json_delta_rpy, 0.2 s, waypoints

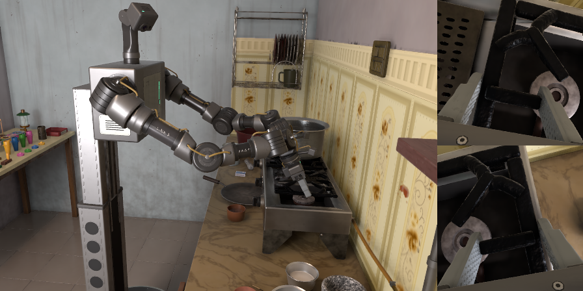R 751 -115 1061, 49 2 -87, 5 -100 0, 63. L 742 49 1063, 49 5 -87, 6 -100 -2, 64. Base. Camera 598 -1402 1611, -13 95 -30, 99 15 2

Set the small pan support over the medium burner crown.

{"right": {"position": {"x": 7.9, "y": 0.0, "z": -18.6}, "rotation": {"roll": -0.3, "pitch": -0.5, "yaw": -0.1}, "grip": 0.49}, "left": {"position": {"x": 7.4, "y": 1.0, "z": -17.4}, "rotation": {"roll": -0.7, "pitch": -0.1, "yaw": -0.2}, "grip": 0.49}}
